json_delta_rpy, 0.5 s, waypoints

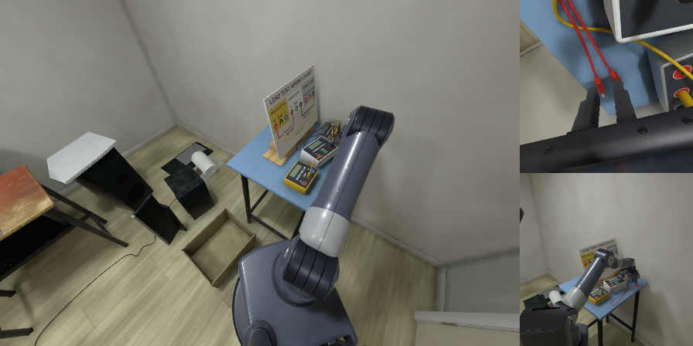R 555 -492 48, 21 -31 -93, 85 53 1, 21. Base. Camera 14 133 687, 59 -15 -79, -25 -97 0

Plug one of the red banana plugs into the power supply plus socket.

{"arm": {"position": {"x": 14.5, "y": -7.9, "z": -10.0}, "rotation": {"roll": -2.8, "pitch": -1.8, "yaw": 3.8}}, "base": {"forward": 0.5, "left": 0.5, "turn_left": 0.0}}
